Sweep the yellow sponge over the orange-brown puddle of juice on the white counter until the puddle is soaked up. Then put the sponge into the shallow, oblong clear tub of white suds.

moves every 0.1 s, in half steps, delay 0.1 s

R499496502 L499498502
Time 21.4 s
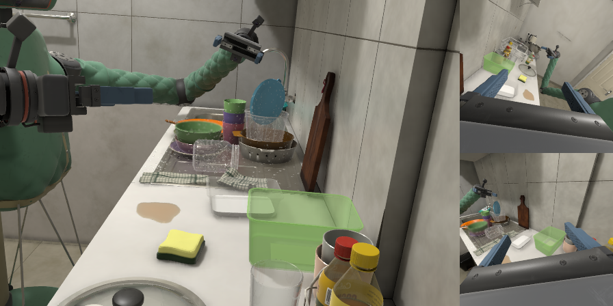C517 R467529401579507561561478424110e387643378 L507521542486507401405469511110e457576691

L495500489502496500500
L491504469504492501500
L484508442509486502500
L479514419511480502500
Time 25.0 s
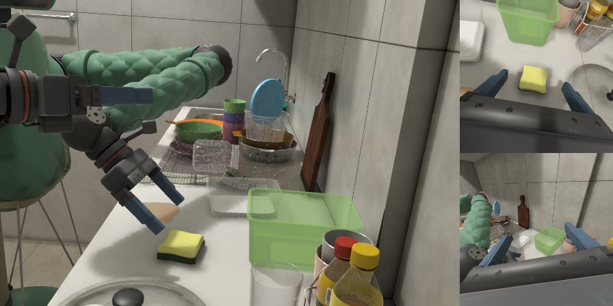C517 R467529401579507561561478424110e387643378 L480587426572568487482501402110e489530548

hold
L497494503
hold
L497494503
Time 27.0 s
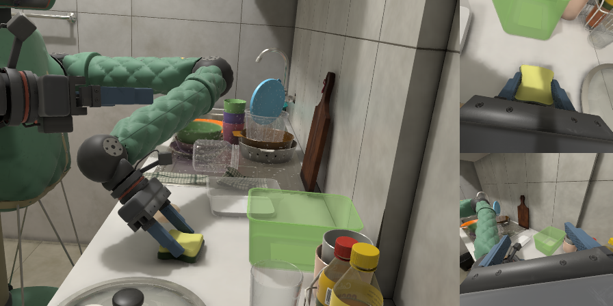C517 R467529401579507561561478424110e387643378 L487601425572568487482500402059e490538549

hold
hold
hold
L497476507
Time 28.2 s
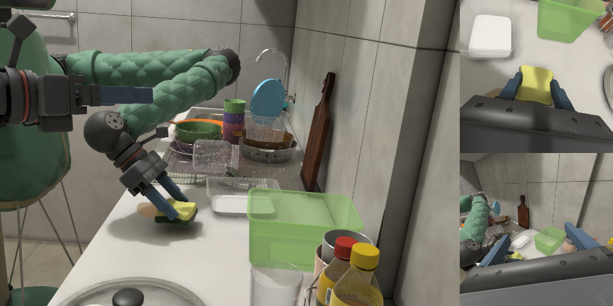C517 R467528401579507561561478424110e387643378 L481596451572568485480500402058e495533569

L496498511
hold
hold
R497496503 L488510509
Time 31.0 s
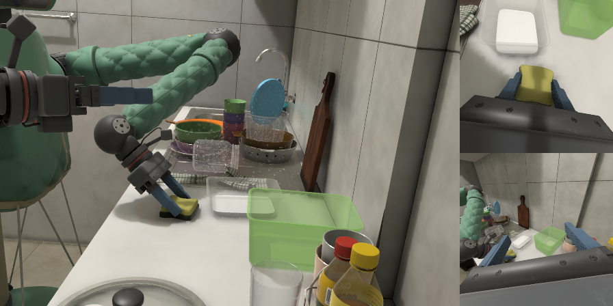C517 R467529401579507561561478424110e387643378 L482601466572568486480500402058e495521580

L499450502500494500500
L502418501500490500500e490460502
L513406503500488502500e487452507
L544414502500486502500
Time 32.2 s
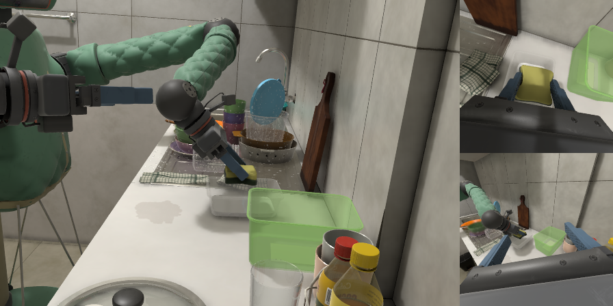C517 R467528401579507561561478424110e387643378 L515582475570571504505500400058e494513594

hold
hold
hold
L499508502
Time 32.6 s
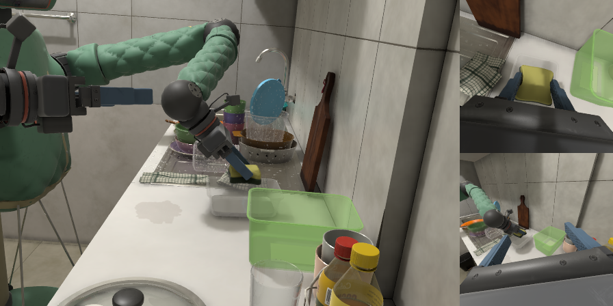C517 R467529401579507561561478424110e387643378 L517582477570571505506500400058e494514596

L499522502
L499536502
L499540502
L496538501
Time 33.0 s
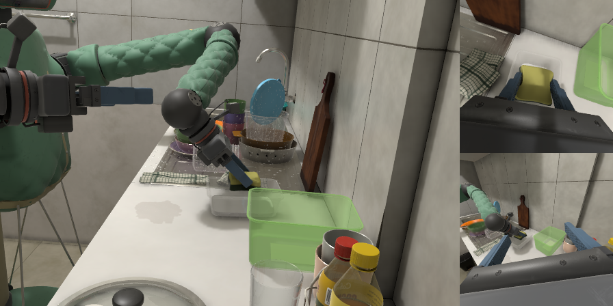C517 R467529401579507561561478424110e387643378 L517588477570571505506500400058e495516596

L496532501e505520486
L497528503
L499520502
hold
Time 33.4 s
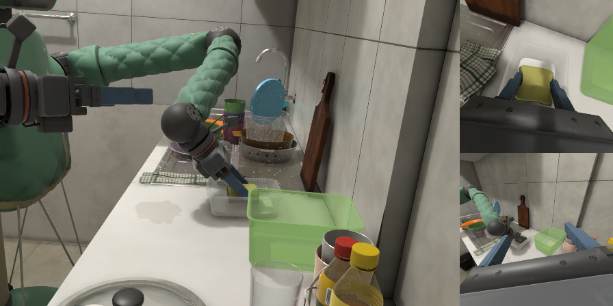C517 R467529401579507561561478424110e387643378 L517595477570571505506500400058e495520595

L498502500
hold
hold
L499496502500500498513
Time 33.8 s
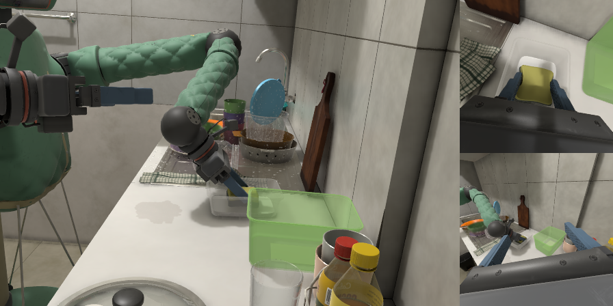C517 R467529401579507561561478424110e387643378 L517596477570571505506500400058e496521594

hold
L499496502500500500500
hold
L499494502
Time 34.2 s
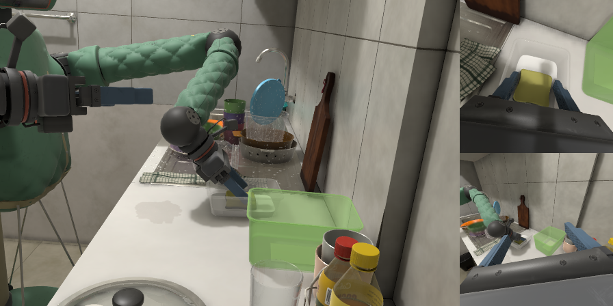C517 R467529401579507561561478424110e387643378 L517596477571571505506500400071e496521594

L499480502
L497460503
L495440503500500498503
L487430505500500498518
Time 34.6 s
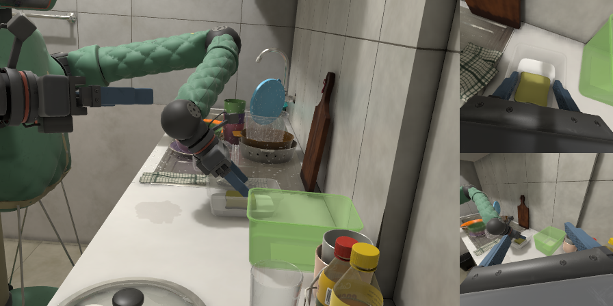C517 R467529401579507561561478424110e387643378 L517591477571571505506500400071e495519595

L468426512499500496500e488458503
L448428516500500492515
L439434520502500489500
L441444520500500492506
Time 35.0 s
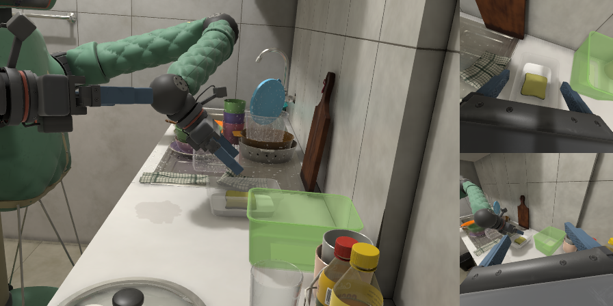C517 R467529401579507561561478424110e387643378 L509576479574567504506500400104e493510597

L455456517501500494500
L470470513501500496500
L483482506
hold
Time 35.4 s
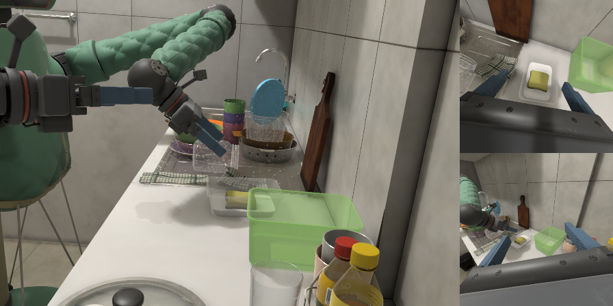C517 R467529401579507561561478424110e387643378 L501568482577564504505500400110e490503598

hold
hold
hold
hold
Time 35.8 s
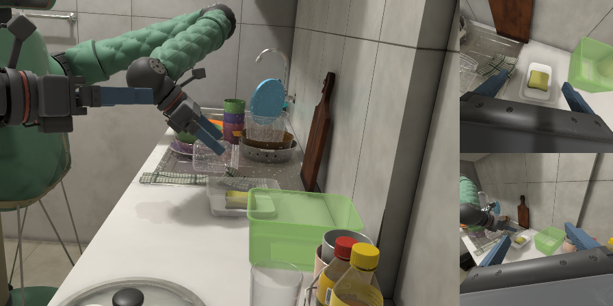C517 R467529401579507561561478424110e387643378 L501568482576564505506500400110e490503598

hold
hold
hold
hold
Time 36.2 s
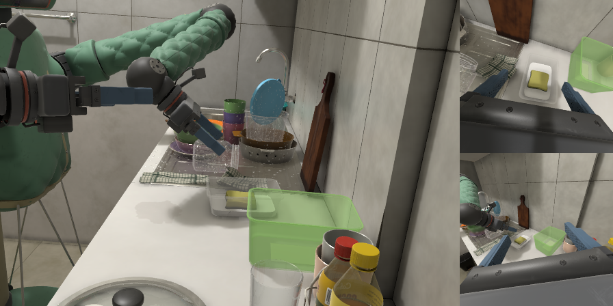C517 R467529401579507561561478424110e387643378 L501568482576564505506500400110e490503598

hold
hold
hold
hold
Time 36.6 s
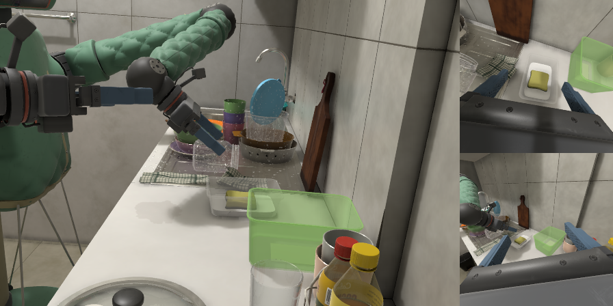C517 R467529401579507561561478424110e387643378 L501568482576564505506500400110e490503598

hold
hold
hold
hold
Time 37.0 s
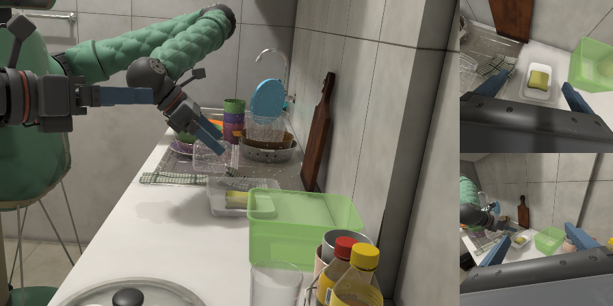C517 R467529401579507561561478424110e387643378 L501568482576564505506500400110e490503598

done
